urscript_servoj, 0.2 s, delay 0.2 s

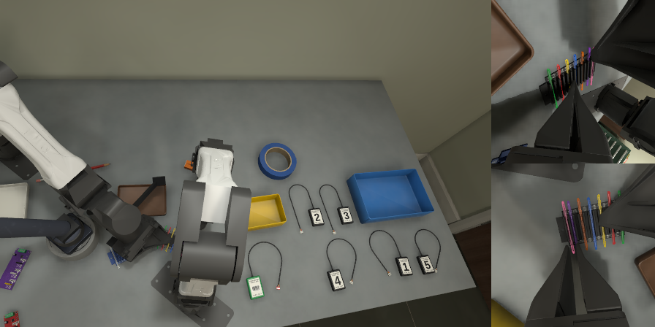R joints 32 1 132 60 83 11, 168 -199 799, -27 -2 -96, -34 94 7, 9. L joints 88 20 124 -8 92 -91, 128 -167 796, 6 -69 -72, 1 -72 69, 0. Camera -8 -309 1578, 48 13 -87, 56 -80 19
servoj([0.5557, 0.0211, 2.3075, 1.0552, 1.4481, 0.1834]) # right
rq_move(223) # right
servoj([1.5323, 0.3428, 2.1691, -0.1331, 1.6046, -1.5872]) # left
rq_move(255) # left

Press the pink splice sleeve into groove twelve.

servoj([0.5579, 0.0175, 2.3026, 1.0736, 1.4481, 0.1851]) # right
rq_move(238) # right
